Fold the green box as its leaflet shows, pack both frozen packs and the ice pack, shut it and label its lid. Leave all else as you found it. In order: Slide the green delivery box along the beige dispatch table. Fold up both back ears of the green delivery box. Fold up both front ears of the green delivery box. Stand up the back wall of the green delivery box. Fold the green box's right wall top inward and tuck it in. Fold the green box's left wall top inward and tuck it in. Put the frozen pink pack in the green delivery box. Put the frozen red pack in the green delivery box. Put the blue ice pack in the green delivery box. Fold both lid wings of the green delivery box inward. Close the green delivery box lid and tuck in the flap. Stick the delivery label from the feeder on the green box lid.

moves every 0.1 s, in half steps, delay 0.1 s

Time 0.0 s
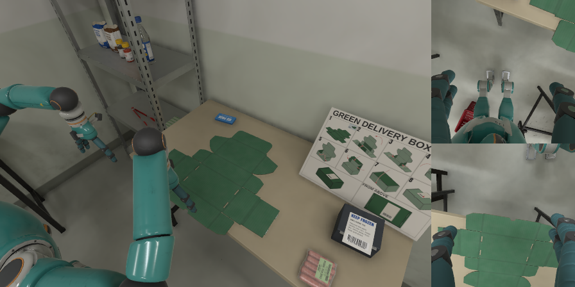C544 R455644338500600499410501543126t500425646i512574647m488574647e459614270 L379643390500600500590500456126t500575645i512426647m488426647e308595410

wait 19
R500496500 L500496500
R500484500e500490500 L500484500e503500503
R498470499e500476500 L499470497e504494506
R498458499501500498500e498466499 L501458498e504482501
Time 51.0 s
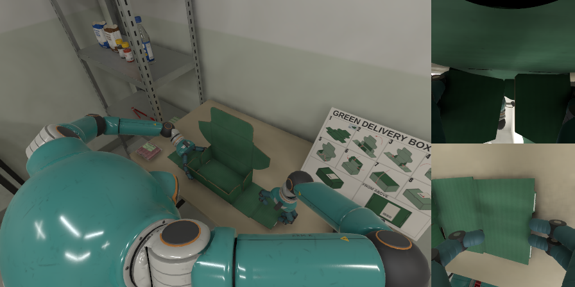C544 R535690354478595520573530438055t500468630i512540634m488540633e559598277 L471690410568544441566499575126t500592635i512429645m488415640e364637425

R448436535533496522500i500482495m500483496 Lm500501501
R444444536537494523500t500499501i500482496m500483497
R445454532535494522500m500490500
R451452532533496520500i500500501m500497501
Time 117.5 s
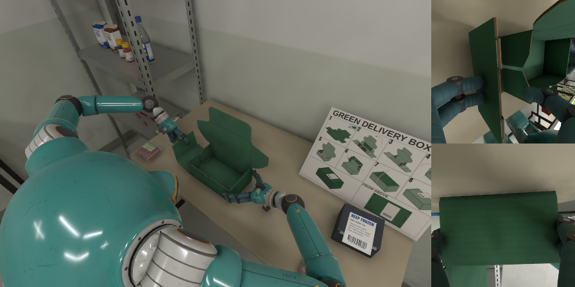C544 R506686379430534563433500425126t500415639i512572647m488574645e547641272 L454673425557575465549435442047t500532629i512468631m488469631e349616427

L517480482497502490500
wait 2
Lm500501500
L501500498
L513488487499500497500m500501499
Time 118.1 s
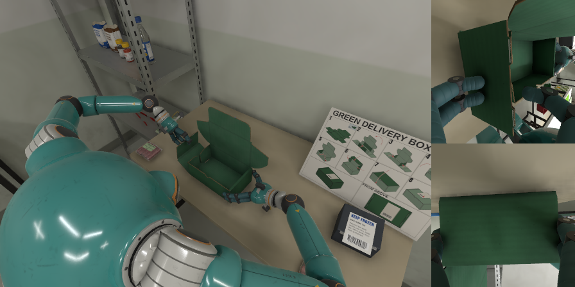C544 R506686379430534563433500425126t500415639i512572647m488574645e547641272 L457670422560571463545431443046t500532629i512469631m488468631e349616427

L527476475496502492500m500502499
L537472466495502490500
Rm500486505 L538474462497502490500i500499500
L541480461498500493500m500501501
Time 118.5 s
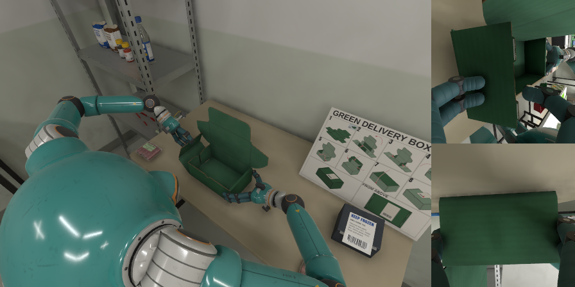C544 R506686379430534563433500425126t500415639i512572647m488574645e547641272 L461665418563567461542428444046t500532629i512470631m488469630e351617427

L543488462497500495500
L548496457497500495500
L551504456497500495500
L549512455
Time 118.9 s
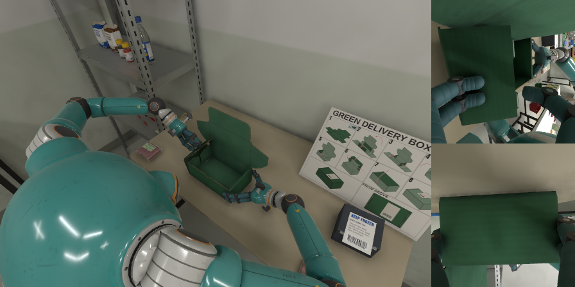C544 R506686379430534563433500425126t500416640i512572647m488574645e547641272 L470662409565564459538426445046t500532629i512469631m488470630e358620429

L546520459m500499501
L540526463
L527530475e529518501
L484512516497502497500
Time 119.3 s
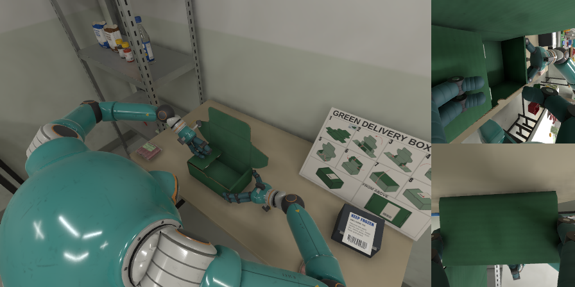C544 R506686379430534563433500425126t500416640i512572647m488574645e547641272 L480666400566563459537425445045t500532630i512469631m488471631e367625430

L439490555494502494500m500498500
L412480580494502492500
L403480587494502494500m500497500
L400488589494502494500
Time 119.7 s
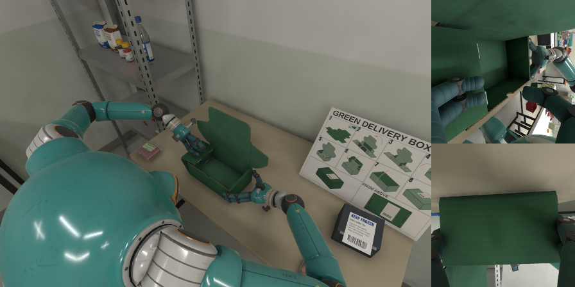C544 R506686379430534563433500425126t500416640i512572647m488574645e547641272 L471665408567560457534423447045t500532630i512469631m488470631e357623428

L402500589
L409518581497500497500
L422528568m500501500
L452522541m500501500
